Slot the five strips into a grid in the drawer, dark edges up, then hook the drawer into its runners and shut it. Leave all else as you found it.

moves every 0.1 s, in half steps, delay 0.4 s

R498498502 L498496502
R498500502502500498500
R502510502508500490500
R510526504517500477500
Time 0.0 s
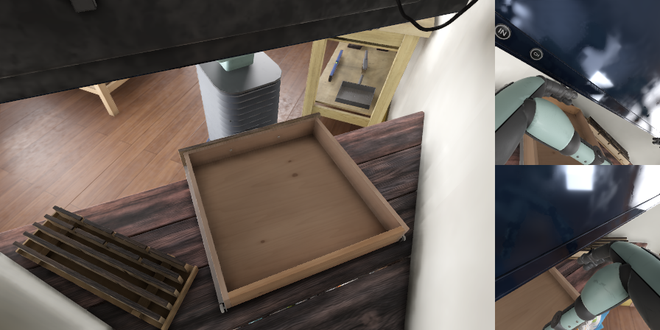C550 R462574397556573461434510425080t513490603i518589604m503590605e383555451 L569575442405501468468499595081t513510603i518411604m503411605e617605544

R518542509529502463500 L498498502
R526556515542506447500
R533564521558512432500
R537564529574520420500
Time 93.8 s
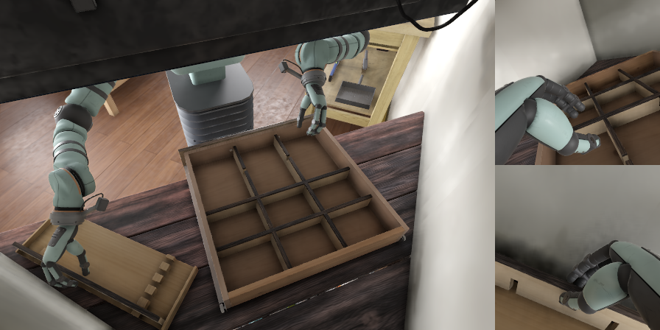C550 R400643291529586459452476416015t513525605i518553606m503553606e365620396 L530619378468586459456525586035t513485605i518437606m504437605e583605471

Rt500504500i500496500m500496500
Rt500507500i500494500m500493500
Ri500494499m500493499
Rt500506499i500493499m501493499
Rt501506498i500496499m501497499
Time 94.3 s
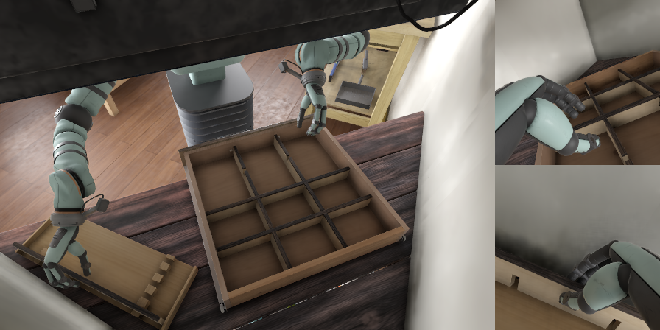C550 R400644291530586459453476415015t513525605i518553606m503553606e365621396 L530619378468586459456524586035t513485605i518437606m504437605e583605471

Rt501514495i499492497m501496498
Rt502521491i499488494m500494496
Rt502522491i499487494m500493496
R500494504i499486494m500492496
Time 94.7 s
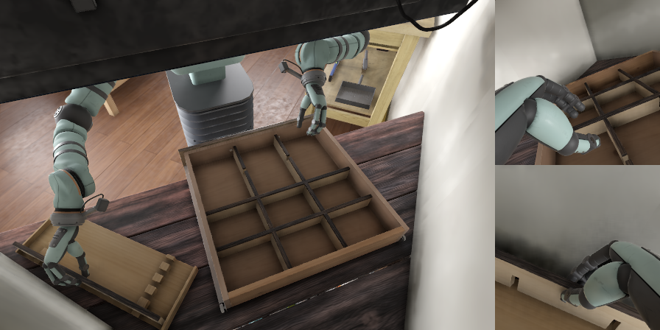C550 R400644291530586459453476415006t512529605i518548606m503548606e365621396 L530619378468586459456524586035t513485605i518437606m504437605e583605471

R500488504
R500478502t503521491
R500466502
R500458502
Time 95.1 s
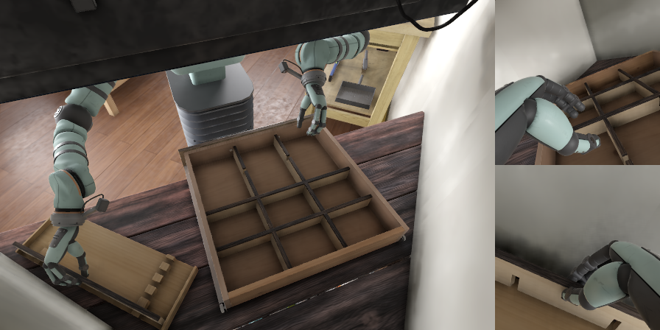C550 R400644291530586459453476415004t513531605i518547605m503548606e365621396 L530619378468586459456524586035t513485605i518437606m504437605e583605471

R500450504
R500446504
R500456502
R500472502
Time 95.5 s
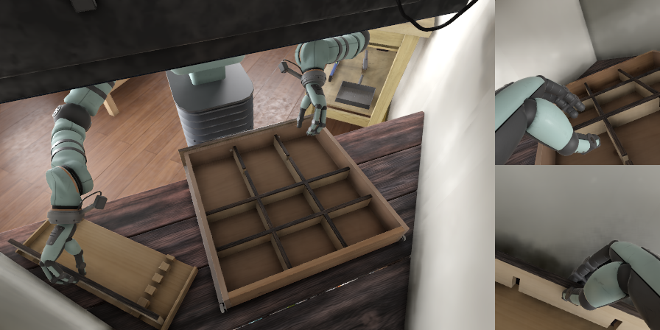C550 R400640291530586459453476415004t512531605i516547605m503547606e364619395 L530619378468586459456524586035t513485605i518437606m504437605e583605471

R500484502
hold
hold
hold
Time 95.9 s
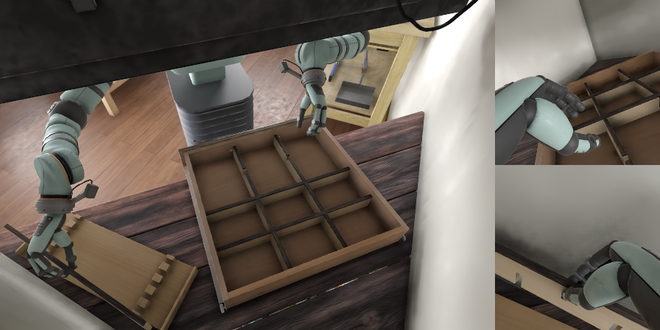C550 R400631291529586459453476415003t513531605i516547605m503547605e364616394 L530619378468586459456525586035t513485605i518437606m504437605e583605471

R504494510
R509490520
R517486532500502500500
R529484543
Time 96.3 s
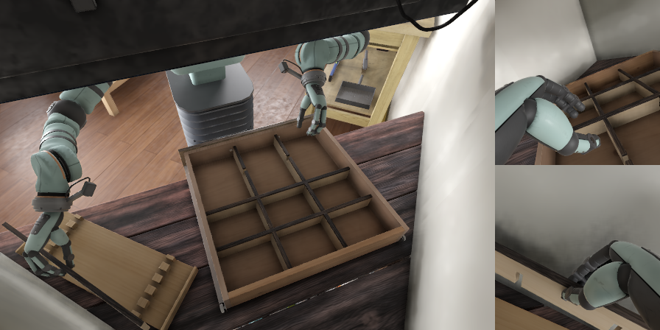C550 R400630291529586459453476415003t513531605i516547605m503547605e364615394 L530619378468586459456524586035t513485605i518437606m504437605e583605471

R548484555500496498500e494510508
R562486564500490498500t501521491m501494497e498510508
R574490564502486500500e506514504
R582494562502480500500
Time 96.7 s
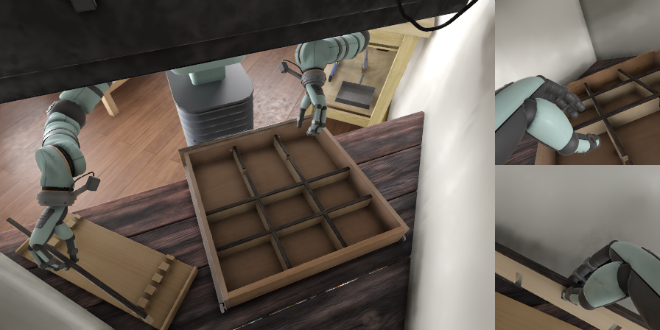C550 R402628295529586459453476415003t513531605i516547605m503547605e363616395 L530619378468586459456524586035t513485605i518437606m504437605e583605471

R586498562502478500500
R586498562502478500500
R588498561502476500500
R586496562502476500500
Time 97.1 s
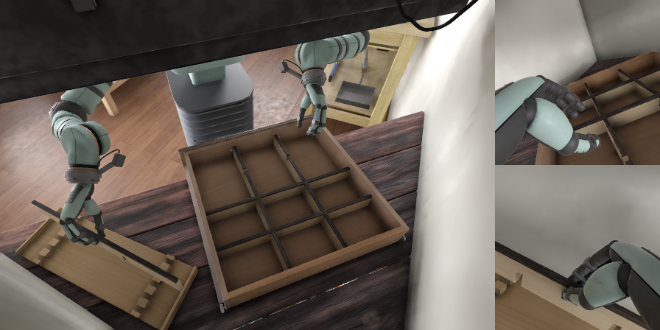C550 R415626307532586461458476413003t512531605i516547605m504547605e362619397 L530619378468586459456525586035t513485605i518437606m504437605e583604471

R586496562502478500500e532510489
R586496560502478498500e536508489
R584496560502478498500e540512489
R584496560502478500500e546512489
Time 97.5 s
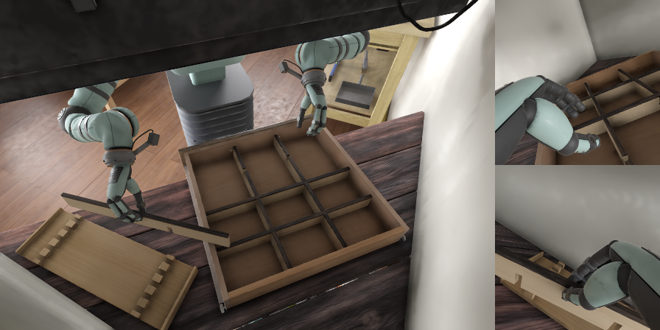C550 R434626321538587467473477407003t512531605i516547605m504547605e367623396 L530619378468586459456524586035t513485605i518437606m504437605e583605471

R584496560502478500500e550510489
R584494562500478498500e550508489
R582498560500478500500
R582498558502478500500
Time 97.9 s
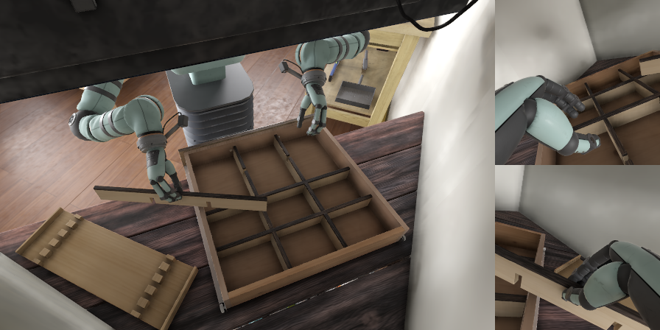C550 R453626334543587475489478403003t512531605i516547605m504547605e374626394 L530619378468586459456524586035t513485605i518437606m504437605e583605471

R574496554502480500500
R565498548502482500500
R557498542502484500500 L498496502
R551498539502486498500
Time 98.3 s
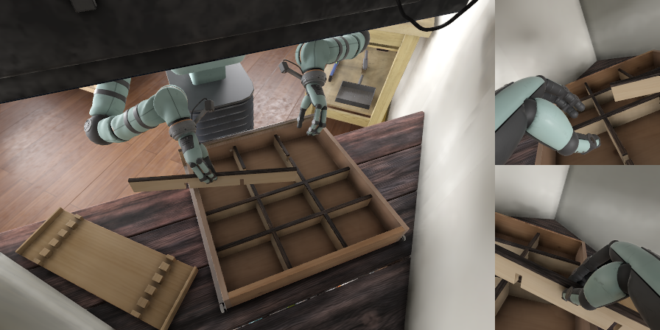C550 R472627347546587483505478402003t512531605i516547605m504547605e386628392 L530620379468586459456524586035t513485605i518437606m504437605e583605471

R551498537502486498500
R551498537502486500500e536492495
R547500535502486502500
R541498531502488500500
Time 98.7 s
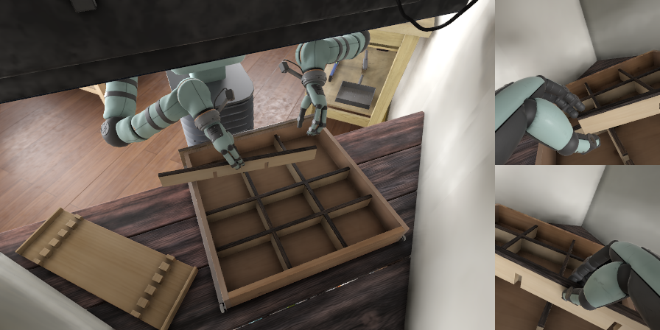C550 R488627358547588491518480404003t512531605i516547605m504547605e397629391 L530619378468586459456524586035t513485605i518437606m504437605e583605471

R529498523502492500500
R516498516502494500500
R506496508
hold
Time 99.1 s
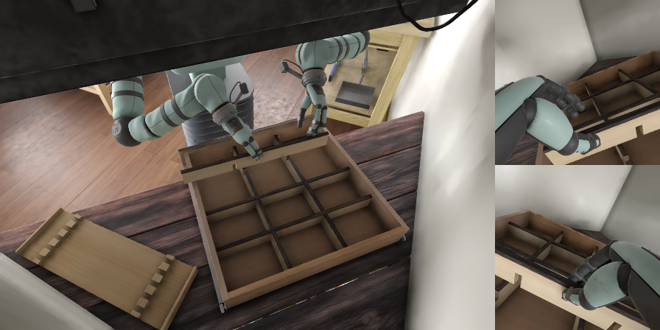C550 R500628366548588497528481406003t512531605i516547605m504547605e405628390 L530619378468586459456524586035t513485605i518437606m504437605e583605471

hold
hold
hold
R496496500
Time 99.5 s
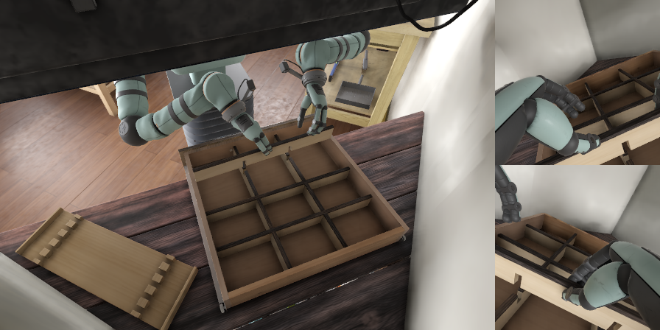C550 R504628369548588500533483407003t512531605i516547605m504547606e409628390 L530619378468586459456524586035t513485605i518437606m504437605e583605471

R494498500
hold
hold
hold
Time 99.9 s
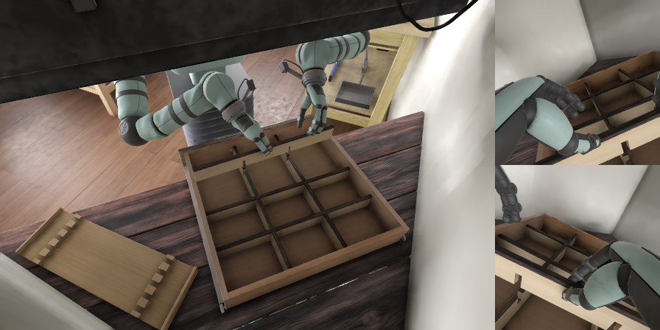C550 R504628369548588500533483407003t512531605i516547605m504547605e409628390 L530619378468586459456524586035t513485605i518437606m504437605e583605471

R498494502500502500500 L498502502502502500500
R498494502500504500500 L498510502504504500500
L498518500508504502500
R500496502502502500500 L498524500510504504500t500495500i500504500m500503500
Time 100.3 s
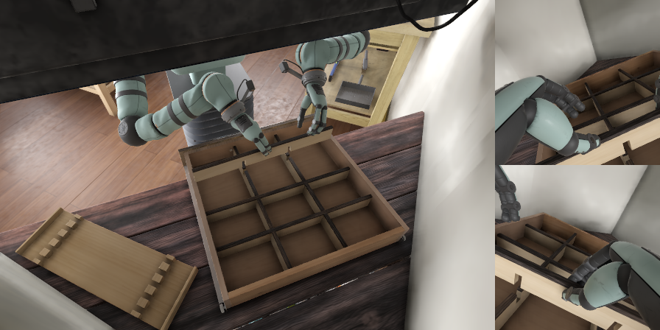C550 R504628369548588500533483407003t512531605i516547605m504547605e409628390 L530619378468586459456524586035t513485605i518437606m504437605e583605471

L498524500510506504500t500493500i500506500m500505500
R498496502500502500500 L500520500508504504500i500506500m500505500
L498512500506502502500t500494500i500506500m500505500
R496496502 L498506502504502500500t500495500i500506500m500506500
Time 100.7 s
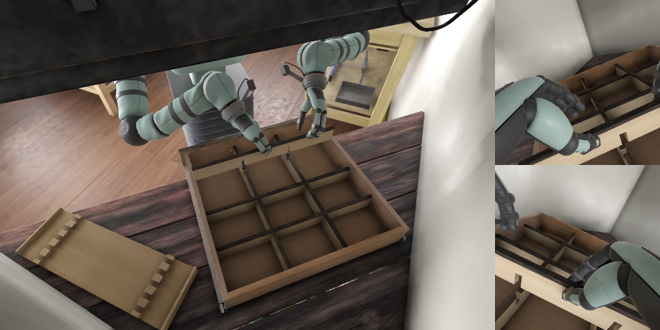C550 R504628369548588500531483406003t512531605i516547605m504547605e409628391 L530623378466587464458520588035t513484605i518437606m504437605e583605471

L498502502502502500500t500496500i500506500m500506500
L498502500t500495500i500506500m500506500
Lt499495500i500507500m500506500
L496498502t499495500i500507500m500506500
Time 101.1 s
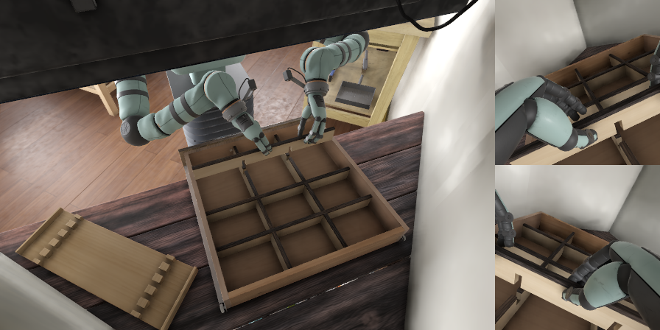C550 R504628369548588500530484406003t512531605i516547605m504547605e410628391 L530627378463588470460514591021t513477605i518444606m504443606e582606471

L496498502502500500500t500494500i500507500m500506500
Lt500499499i500504499m500506499e502494498
Lt500496499i500504499m500501499
Lt501489496i499509496m500503498
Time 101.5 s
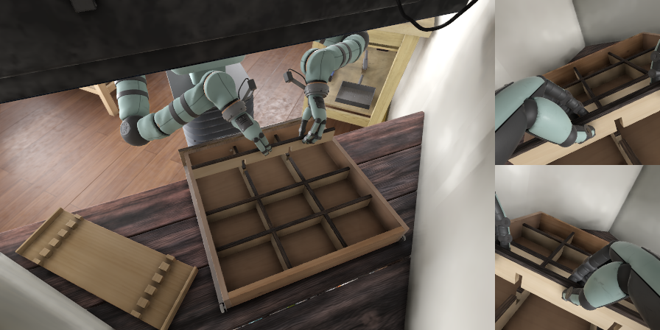C550 R504628369548588500530484406003t512531605i516547605m504547605e410628391 L531628378463588471460513591009t513472605i518451606m504450606e582606471

Lt502479492i499510495m500503497
Lt503474490i499513494m500506497
Lt503475490i499512494
Rt503522491m500493497
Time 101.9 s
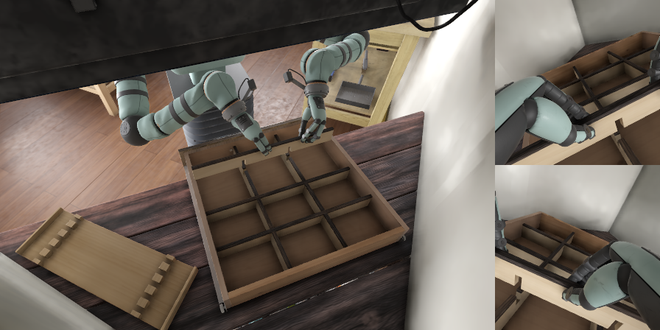C550 R504628369548588500530483406003t512531604i516547605m504547606e410628391 L530629378463588472460512591006t512473605i518455606m504454605e582605471

L496496502t503477491
Li498514493
L496496500
hold
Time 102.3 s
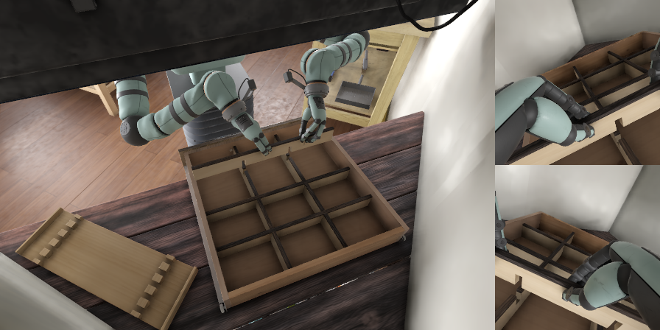C550 R504628369548588500530483406003t512531605i516547605m504547605e410628391 L530629378463588472460512591003t513471605i519455606m503454605e582605471

L496496502
hold
R500496502506500502500 L498498500504502504500
R504494502516500506500 L502498498514502508500
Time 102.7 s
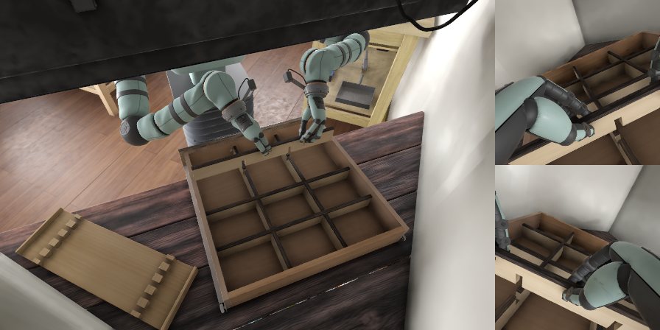C550 R504628369548588500530483406004t511531605i516546605m504547605e410628391 L530629378463589472460512591003t513471605i522456606m503454605e582605471

R506496502516500510500 L504500498516502510500
R504500502506500510500 L502506500506502510500
R504502504500500506500 L500510504500500506500
R504506504t505522490 L500508506i494514493
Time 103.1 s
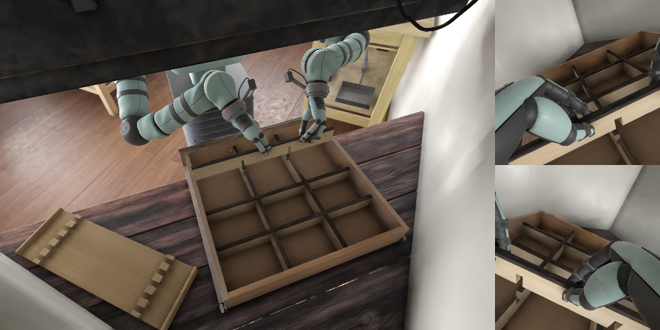C550 R504628369547588503530487405004t511530605i516546605m504547605e410628391 L530629378461589475460509591003t513471605i523456606m503454605e582605471

R502508504 L500506502
R498510502502500496500 L498506500500500496500
R496510500502500494500 L494506500502500494500t504477491i499514494
R494508500502500494500 L494504500502500494500
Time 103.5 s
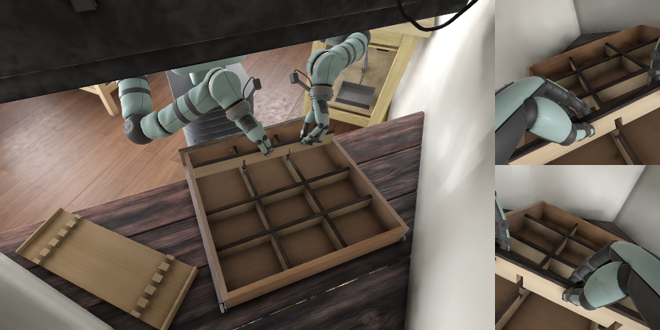C550 R505629369541591507530493405003t511530605i516546605m504547605e413626390 L531631378456587480460502592003t513471605i522456606m503454605e583604470

R494504502502500496500 L494498500502500496500
Li493515493m501507497
Li492516492
hold
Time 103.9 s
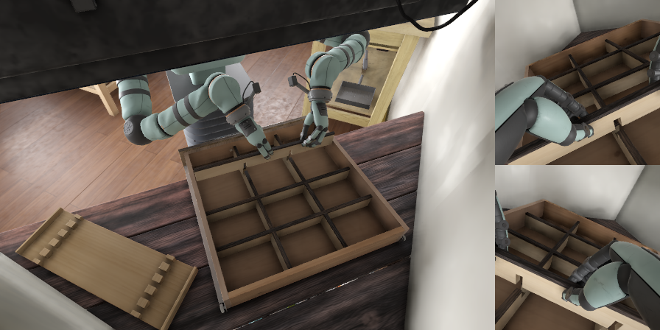C550 R505632369544590508530493405003t512531604i516546605m504547605e412628391 L531633378458589480461502592003t512471605i521455606m503454605e582605470

hold
R498500500502500498500 L498500502500502498500t505477490i497515493
R498504500 L498504500
R498508502 L498508500
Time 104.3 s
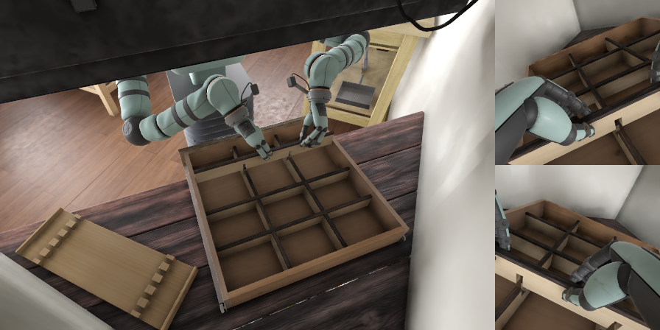C550 R505632369545589508530494405003t512530604i516546605m504547605e411629391 L531633378460589481460502592003t513471605i521455606m504454605e582604469

R498512502 L498512502
R498516502 L496516502
R498518502 L496518502
R498518502 L498518502
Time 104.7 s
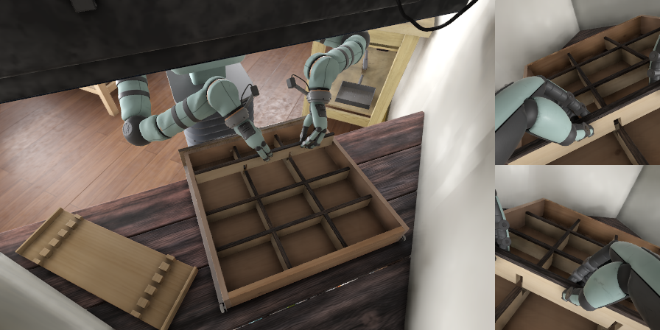C550 R505633369546588509530494405003t512530604i516546605m504547605e411629392 L531634378460590481461502592003t512471605i520455606m504454605e582605469

R498514502 L498514500500500500500
R498510502 L496510500t505478491i496516492m500507496
R498506502 L496508502
hold
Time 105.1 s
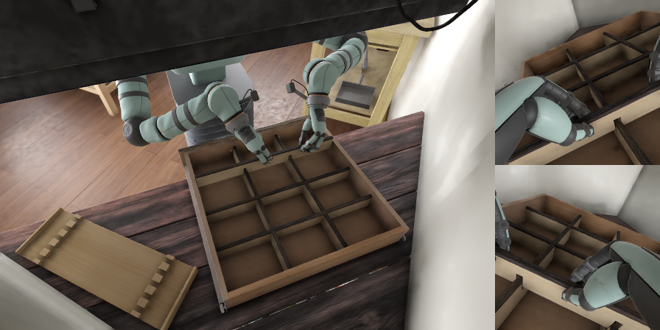C550 R505637369546589509530494405003t512530604i516546605m504547605e410631393 L531638378460590481461502592003t513471605i521455606m504454605e581607470

R498500500 Lt506477491i500513495
Li502512495
R498498502
L498498500
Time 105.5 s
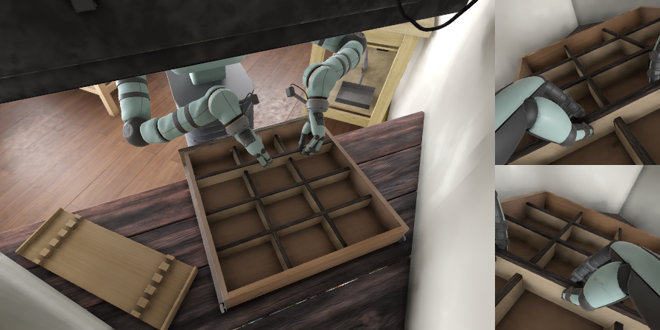C550 R505640369546588509530494405003t512531604i516546605m504547605e409632394 L531641378460590481461502592003t512471605i515455605m504454605e581609470

R498504502496502496500 L498502500496500496500t505478491i499515494
R498510502492502494500 L496506500492500492500
R498512504494500496500 L496508500i497516493
R498514504 L496512500
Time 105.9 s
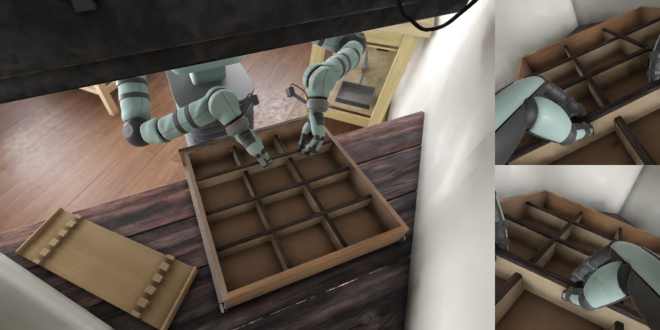C550 R505640369546589509530494405003t512531604i516547605m504547605e409632394 L531641378460590481461502592003t513470605i518454606m504454605e581609470

R498514502 L496512500498500500500i495517492
R498512502 L494508500
R500508502 L494504500
R500506500 L496504500i497515492
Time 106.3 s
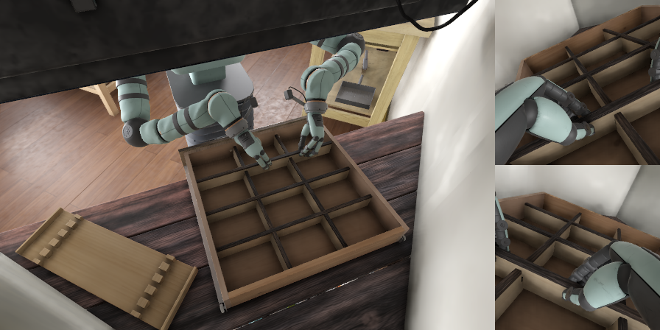C550 R505643369548588505529490405003t512531604i516547605m504547605e408634395 L531643378463590478461506592003t514471605i522455606m504454605e581611471

L498502500
R500504500500500500500 Li499514493
hold
hold
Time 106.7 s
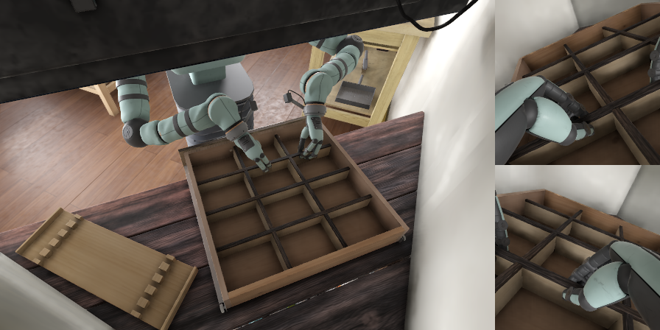C550 R505645369548587505529490405003t512531604i516547605m504547605e407635396 L531645378463590478461507592003t513470605i518455606m504454605e580613471

R500500502 L496498500i493517492
R500496502t503517494i501490496m500495498 L494496500t502483494i492516493m500505498
Rt501506498i501496499m500498499 Lt500494498i497504498m500502499
Rt500499500i500501500m500501500 Lt501501500i504500500m500499500
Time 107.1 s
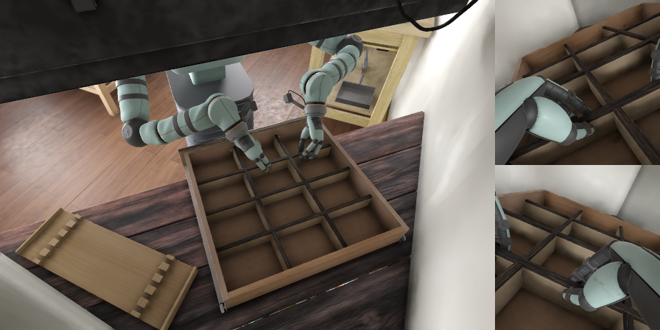C550 R505645369548587505529489405003t512531604i516546605m504547605e407635396 L531645378463590478461507592003t515471605i524456605m504454605e580613471

Rt500499500 L498498500t501501500i505499500
Rt500498500i499502500m500502500 Lt501502500i503498500m500498500
Rt500498500i499502500m500502500 Lt501502500i502498499m500497500
Rt501497500i499504500m500504500 Lt500503499i500493499m500495500
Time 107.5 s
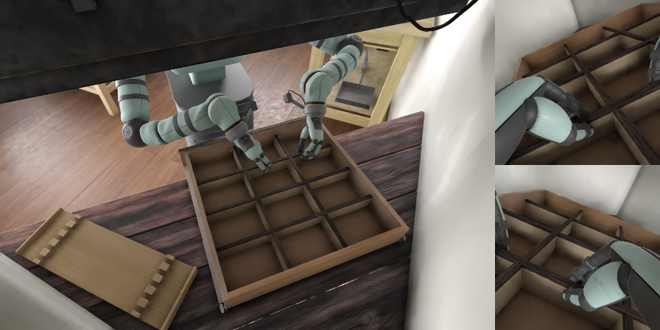C550 R505645369548587505529490405005t512530605i517547605m503547606e407635396 L531645378463590478461507592005t513472605i520455606m503454605e580613471

Li497494500
Ri501502500 L498496502t499500499i495495500
Lt499499500
R498496500 L498494502i497500500
